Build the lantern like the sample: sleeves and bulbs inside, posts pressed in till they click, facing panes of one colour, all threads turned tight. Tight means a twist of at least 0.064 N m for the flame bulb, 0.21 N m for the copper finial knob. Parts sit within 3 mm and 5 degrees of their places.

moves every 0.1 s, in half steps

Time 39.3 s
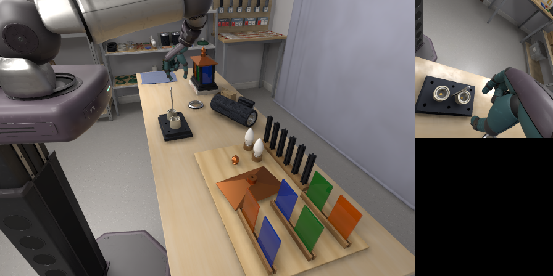C535 R472583484514599499401514507030t515516624i515578625m506544574r490540566l479539560e493506400

R574508476499548504500e526510447
R576516476501548502500
R576520474501548502500
R577520471501548502500
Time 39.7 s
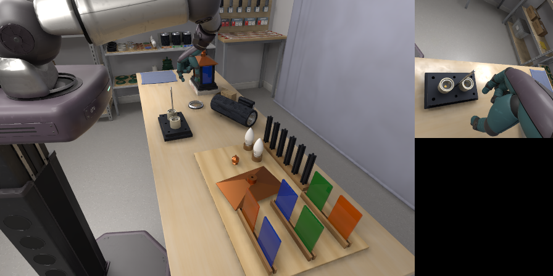C535 R485585480511599496407512535030t515516624i515578625m506544574r490540566l479539560e498507391

R577522467503548503500
R579522464503548503500
R580522462503548503500
R581522459503548503500
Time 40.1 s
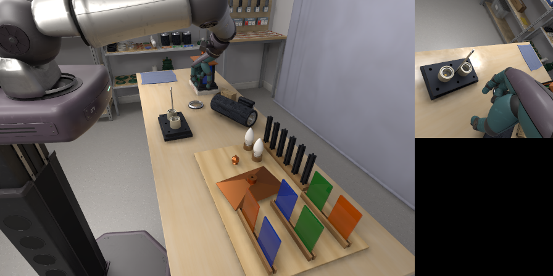C535 R498589474507600494420509560030t515516624i515578625m506544574r490540566l479539560e501508382

R582520455503546501500e515516440
R584522450503546501500e513514438
R585522445505548502500
R589522439505548502500
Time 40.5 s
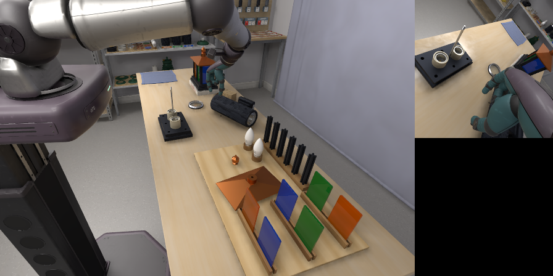C535 R512593467504600494439507579030t515516624i515578625m506544574r490540566l479539560e503510371

R589520433505548502500
R590520424504548501500
R594522417504548501500
R593524408506546500500
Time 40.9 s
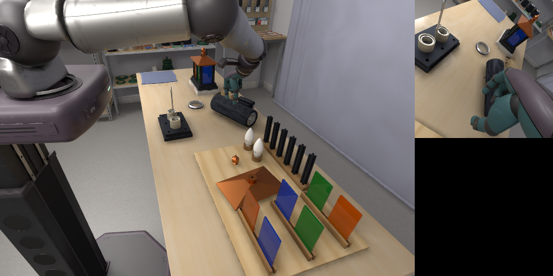C535 R528597455501600496464504593030t515516624i515578625m506544574r490540566l479539560e504511359

R591528403506544500500
R580542409506538500500
R564564423504528501500e498554452
R542574445503518501500
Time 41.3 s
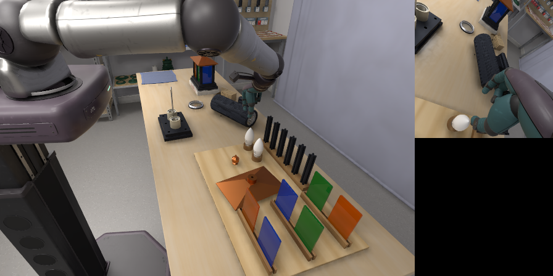C535 R542604440500600500486500599030t515516624i515578625m506544574r490540566l479539560e503515348

R522568467502510499500
R509548484
hold
R499508498
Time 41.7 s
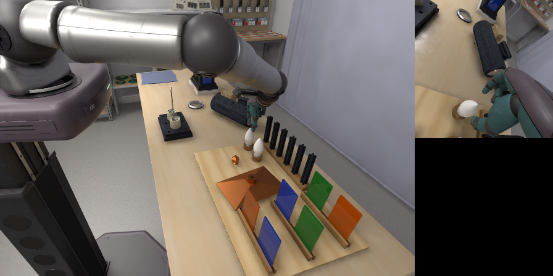C535 R545613436500600500491500600030t515516624i515578625m506544574r490540566l479539560e503522346

hold
hold
hold
R497512499
R497528499
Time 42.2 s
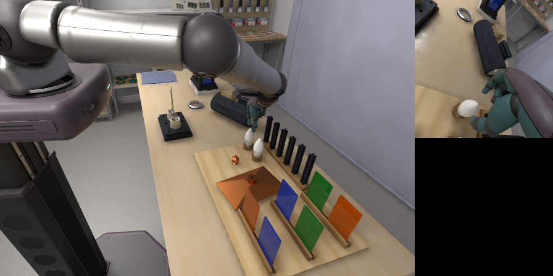C535 R545614436500600500491500600030t515516624i515578625m506544574r490540566l479539560e503523346

R497544499498500501500
R497550499
R498546501
R497540499
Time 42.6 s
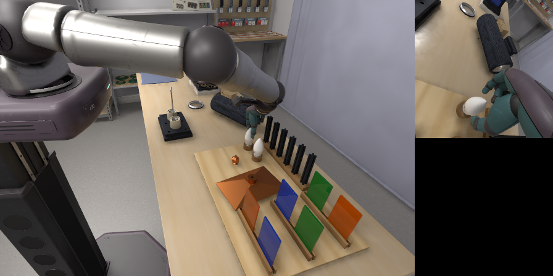C535 R545621436500600500491500600030t515516624i515578625m506544574r490540566l479539560e503528349

R497524499
R497512499
hold
Rt500505500i500495500
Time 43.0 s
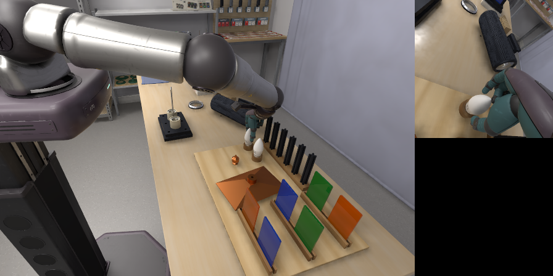C535 R545625437500600499491501600030t515516624i515578625m506544574r490540566l479539560e503530349

hold
Rt500505500i500495500
Rt500504500i500495500
Rt500504500i500495500
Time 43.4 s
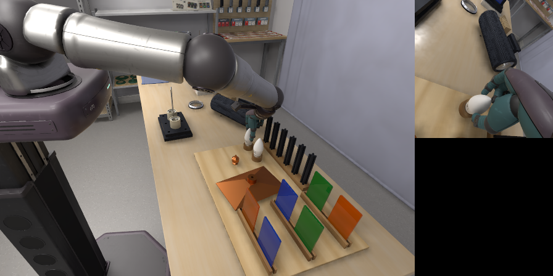C535 R545625437500600499491501600022t515521624i515572626m506544574r490540566l479539560e503530349

Rt500504500i500495500
Rt500504500i500495500
Rt500501500i500498500
Rt500505499i500494499m500500499r500500499l500500499
Rt500510498i501490497m500500497r500500497l500500497
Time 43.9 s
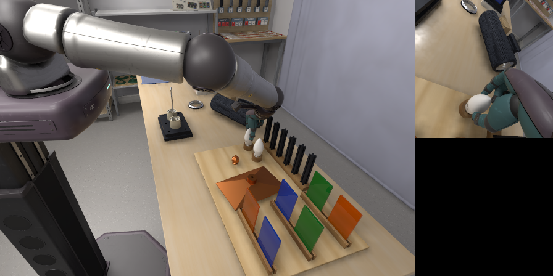C535 R545625437500600500491500600018t515523625i515569626m506544574r490540566l479539559e503530349

Rt501511497i502488496
Rt501513497i502487497m500500497r500500497l501500497
Ri501488497m500500497r500500497l501501497
Rm500500497r500500497
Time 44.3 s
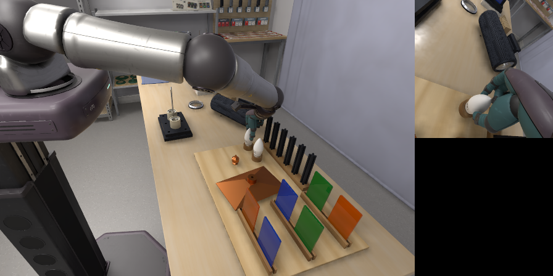C535 R545625437500600499491501600016t515524624i516567625m506544571r490540562l479539556e503530349

Rm500500497r500500497l500500498
Rm500500497r500500497l500500498
hold
R497486499m500500497r500501498l500501498
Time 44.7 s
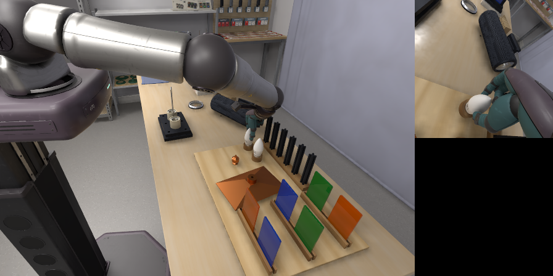C535 R545625437500600499491501600016t515524624i515567625m507544567r490540559l479540553e503530349

R497468499
R497440503m500500497l500501499
R491410510501496502500m500501498r499501499l500501499
R478394527501488502500
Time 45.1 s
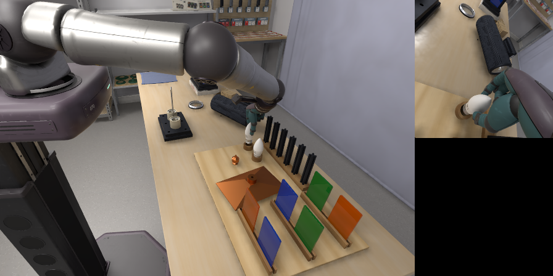C535 R545617437500600500490500600016t515524624i515567625m507544563r490541557l478541551e503524348

R457394547501476502500
R437408568500466500500r500502499e504456537
R424422579500460500500e504470547
R415432585500458500500
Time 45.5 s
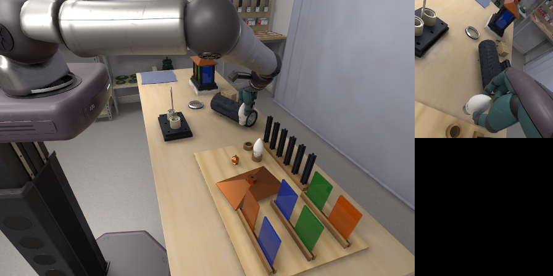C535 R536601447500600500474500597017t515524624i515567625m507545563r490543556l478541551e504515353

R408436583499456503500
R403438580499454503500
R400438577501454502500
R396440572501454502500
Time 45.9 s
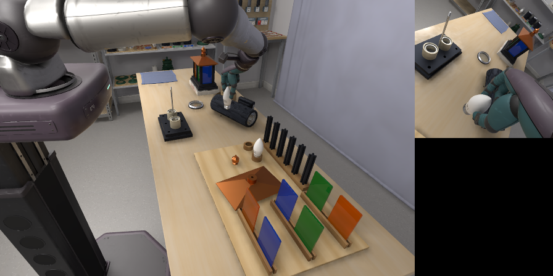C535 R521591461499600499450500586017t515524624i515567625m507545563r490543556l478541551e504511363

R392442567501454502500
R389444564500454500500
R387446558500454500500e488482570
R384446555500454500500e486486568
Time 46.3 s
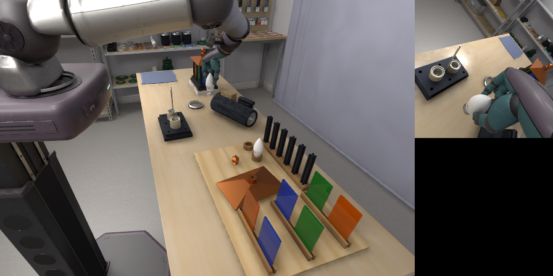C535 R503582473499600499428500570017t515524624i515567625m507545563r490543556l478541551e502506375

R379448548499456503500e484488569
R378448544499456503500e480486570
R374450539498456501500e477486569
R373460536500456500500e476490570
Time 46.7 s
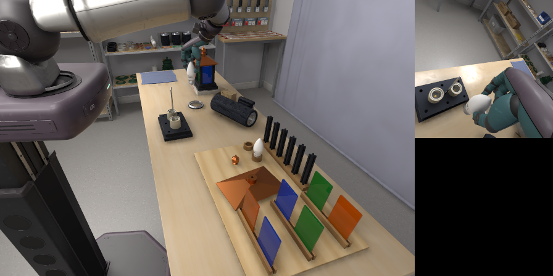C535 R482573481499600498413500549017t515524624i515567625m507545563r490543556l478541551e499504386

R371476532500456500500
R386512525501462502500
R412558516501472502500
R445602506500484500500
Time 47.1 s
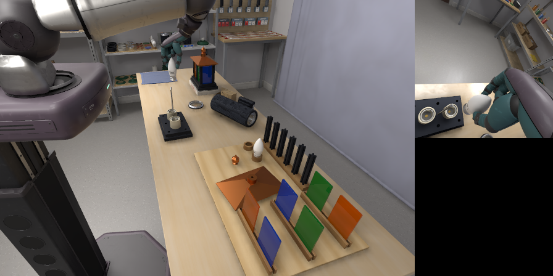C535 R463574486499600497404500528017t515524624i515567625m507545563r490543556l478541551e495505397

R473624501500492500500
R489630499
R496626499e496578520
R497608499e493572517
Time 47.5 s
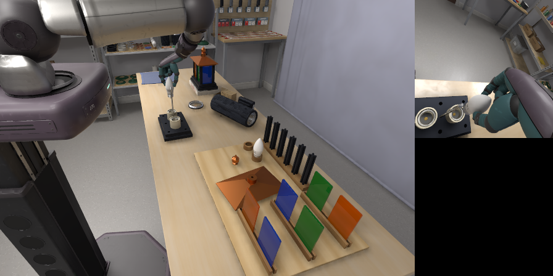C535 R460592487499600497403500524017t515524624i515567625m507545563r490543556l478541551e494516401

R499584496
R499552496
hold
hold
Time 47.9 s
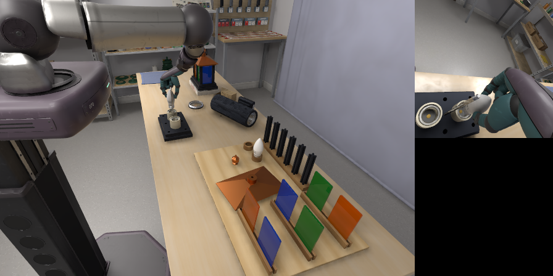C535 R460607487499600497403500524017t515524624i515567625m507545563r490543556l478541551e493523402

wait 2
R497500499
R497506499504500501500
R497510499
R497512499504500501500
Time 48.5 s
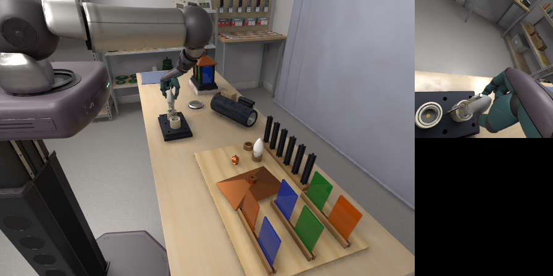C535 R460608487499600499403499524017t515524624i515567625m507545563r490543556l478541551e494524402

R497512499
R497512499
R497514497
R497514497
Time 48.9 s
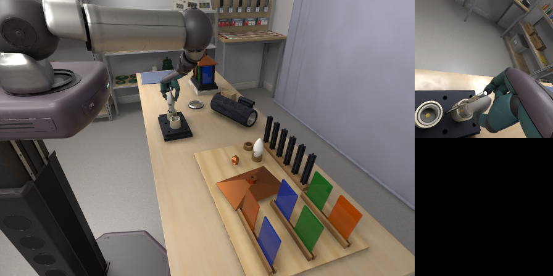C535 R460610487499600500403499524017t515524624i515567625m507545563r490543556l478541551e493526402

R499514496
R499512498
R499512498
R497512499
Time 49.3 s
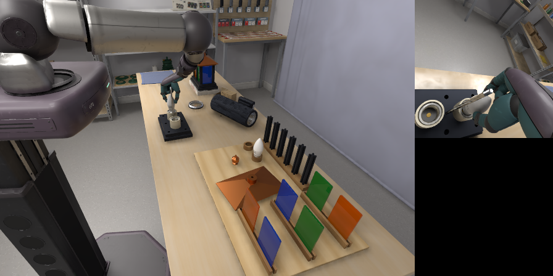C535 R460612487499600500403499524017t515524624i515567625m507545563r490543556l478541551e493527402

R499510498
R499498498t500512497
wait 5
Rt500509498i501491498
Rt500502499i500498499m500500501r500500501l500500501
Rt500495500i500505500m500500502r500499502l500499502
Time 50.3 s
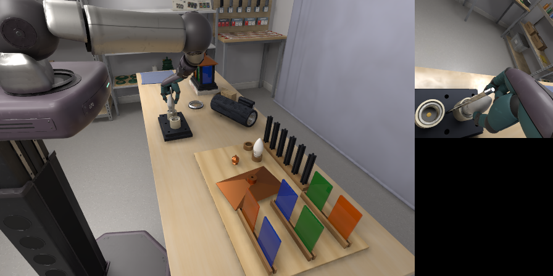C535 R460613487499600500403499524017t515524624i515567625m507545563r490543556l478541551e493527403

Rt497496500i503504500m500500503r500499503
Rt490498500i509501500m500500503l501499502
Rt485504500i515496500r500500502
Rt484508500i516492500m500500502l501500502
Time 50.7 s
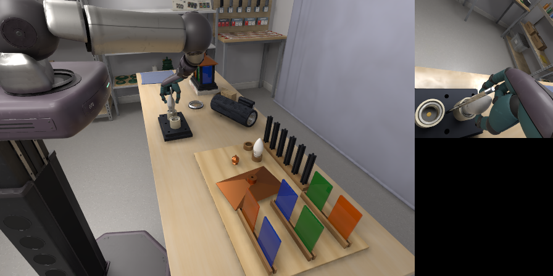C535 R460613487499600500403499524021t505521624i524570625m507545566r490542559l479540554e493527403

Rt490509500i509491500r500500501
Rt499509500i501491499m500500502r500500501
Rt506510500i495490498
Rt508510500i493490498r500500501
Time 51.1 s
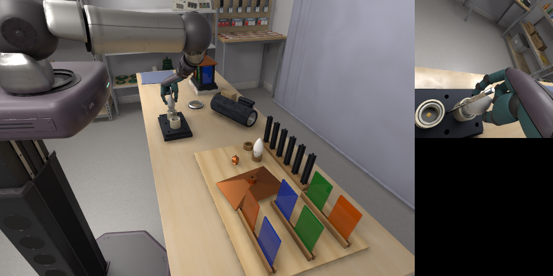C535 R460613487499600500403499524006t498532624i533561625m507545569r490542561l479540555e493527403

R499498498t508505500i494492498l500500501
Ri494493498
Rt509504499i493493497
Rt510504499i492493497
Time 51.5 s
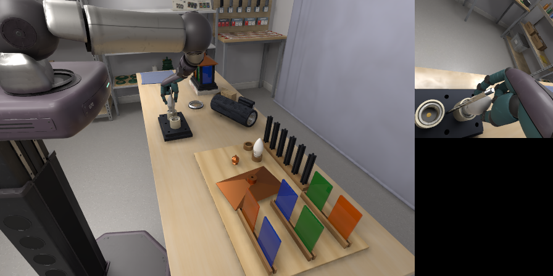C535 R460613487499600500403499524009t501530625i529563626m507545569r490542561l479540556e493527403

Rt511505498i492493497m500500501
Rt511506498i492493497
Rt511507498i493492497
Rt510509498i494491497
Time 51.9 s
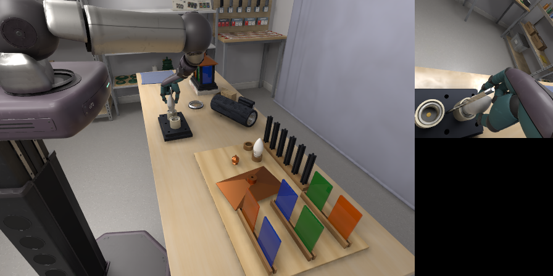C535 R460613487499600500403499524017t510524625i520567626m506545570r490542561l479540556e493527403

Rt508510498
Rt503499500i497501500
Rt501496499i499504500
Rt499496500i500504500r500500501
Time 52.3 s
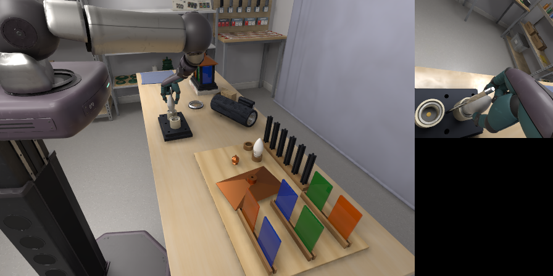C535 R460613487499600500403499524020t514522625i515569626m507545570r490542561l479540556e493527402

Rt494499500i506501500
Rt487503500i513497500
R497500499t483508500i516493500
Rt487509499i512491499
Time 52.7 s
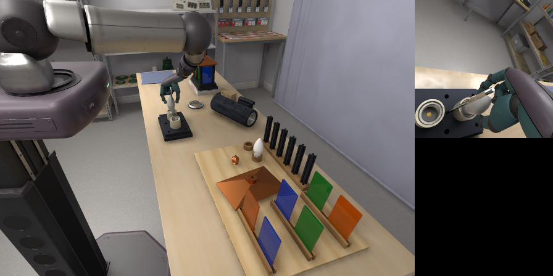C535 R460613487499600500403499524019t502523625i528568626m507545570r490542562l479540556e493527402

Rt495509499i504492499
Rt503510500i497491499
Rt508510500i494490498
Rt508505500
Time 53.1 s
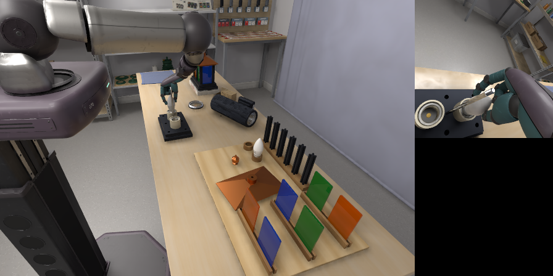C535 R459613487499600500403499524005t498533624i532561625m507545570r490542562l479540556e493527403

Rt508504500i494492498
Rt509503500i494493498
Rt509503499i492494497
Rt511504499i492494497
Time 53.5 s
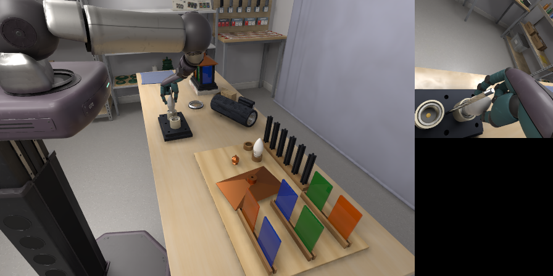C535 R459613487499600500403499524010t502530624i528564626m507545570r490542562l479540556e493527403

Rt511505498i491493497
Rt511506498i492492497
Rt511507498i494491497
Rt509509498i496491498
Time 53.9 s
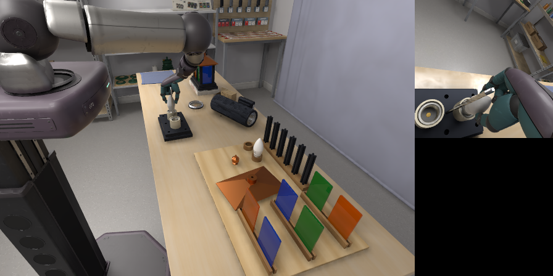C535 R460613487499600500403499524016t511525624i518567625m507545570r490542562l479540556e493528403

Rt504499500i497500500
Rt502497500i499503500
Rt501496500i500504500
Rt497497500i504503500
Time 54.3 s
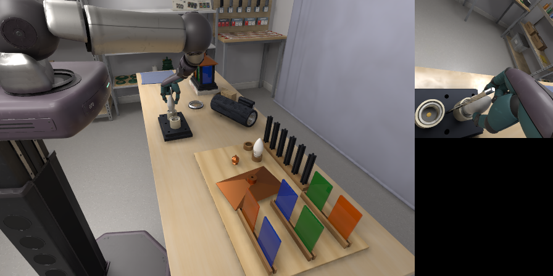C535 R460613487499600500403499524021t515522625i515570625m507545570r490542562l479540556e493527403

Rt489500500i510499500
Rt483505500i515494500
Rt484509499i515492499
Rt492509499i508492499
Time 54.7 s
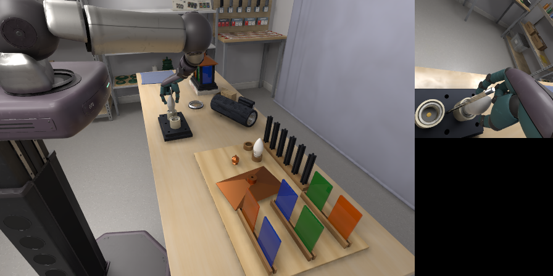C535 R460613487499600500403499524016t499525625i531566626m507545570r490542562l479540556e493527403

Rt501509500i500491499
Rt507510500i495490499
Rt507509500i493490498
Rt507505500i494493498
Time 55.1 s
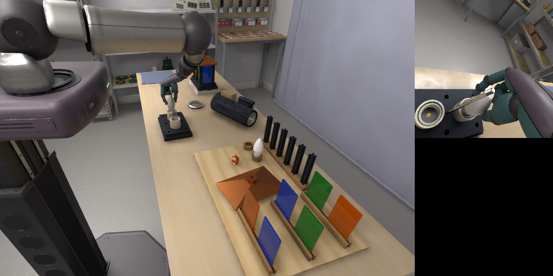C535 R460613487499600500403499524005t499533624i532560626m507545570r490542562l479540556e493527403

Rt508504500i494494498
Rt509503499i493494497
Rt510504499i492494497
Rt511504498i492494497
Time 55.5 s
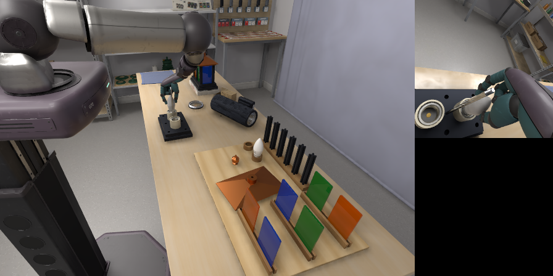C535 R460613487499600500403499524011t503528625i526564626m507545570r490542562l479540556e493527403

Rt511506498i492493497
Rt510507498i493492498
Rt509508498i495491498
hold
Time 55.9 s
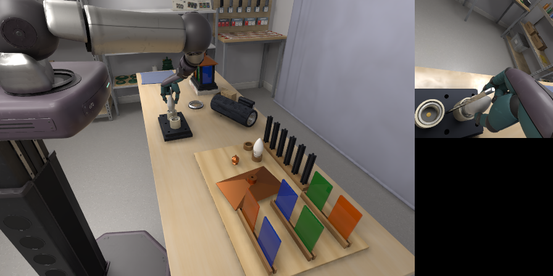C535 R460613487499600500403499524017t513524625i516567626m507545570r490542562l479540556e493528403

Rt502498499i498502499
Rt501496499i499505499
Rt498496500i501504500
Rt493499500i508502500
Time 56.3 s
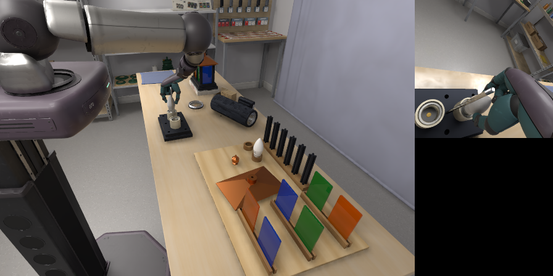C535 R460613487499600500403499524022t514521624i515571625m507545570r490542562l479540556e493527403

Rt486503500i514496500
Rt484508500i516492500
Rt488509500i510491500
Rt497509500i503492499
